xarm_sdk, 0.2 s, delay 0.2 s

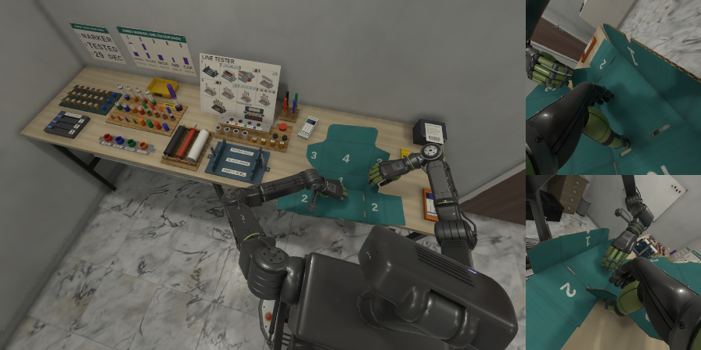R 528 -128 893, -9 19 -98, -38 90 21, 32, tips 15 23 125, 21 70 125, 4 70 126, -12 71 122, -28 73 109. L 459 48 817, 27 0 -96, -7 100 -2, 89, tips 15 5 124, 21 -99 126, 4 -98 125, -13 -99 122, -28 -98 106. Base. Camera -34 202 1783, 47 15 -87, 27 -96 -2
right.set_servo_cartesian([528.2, -127.8, 893.1, 167.9, -0.6, -156.7])
right.set_gripper_position(286)
right.move_thumb(15.1, 23.1, 124.6)
right.move_index(21.0, 70.5, 125.3)
right.move_middle(4.1, 70.3, 125.6)
right.move_ring(-12.3, 71.2, 121.6)
right.move_little(-27.7, 73.2, 109.1)
left.set_servo_cartesian([458.6, 47.6, 816.6, -179.0, 15.6, -175.9])
left.set_gripper_position(786)
left.move_thumb(15.1, 5.2, 124.2)
left.move_index(20.6, -98.9, 125.5)
left.move_middle(4.0, -98.2, 125.4)
left.move_ring(-12.7, -99.0, 121.6)
left.move_little(-27.9, -97.8, 105.8)
base.move(0.0, 0.0, 0.0)

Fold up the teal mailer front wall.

right.set_servo_cartesian([531.2, -126.7, 878.1, 167.4, -0.4, -154.2])
right.set_gripper_position(186)
right.move_thumb(15.2, 29.1, 124.6)
right.move_index(21.0, 65.5, 125.3)
right.move_middle(4.1, 64.3, 125.7)
right.move_ring(-12.3, 66.2, 121.6)
right.move_little(-27.7, 68.2, 109.1)
left.set_servo_cartesian([457.1, 49.8, 801.4, -178.2, 15.1, -175.7])
left.set_gripper_position(653)
left.move_thumb(21.2, -3.8, 126.2)
left.move_index(21.6, -98.9, 124.6)
left.move_middle(4.0, -98.0, 125.4)
left.move_ring(-12.7, -98.8, 121.7)
left.move_little(-28.2, -99.1, 105.5)
base.move(0.1, 0.0, 0.0)
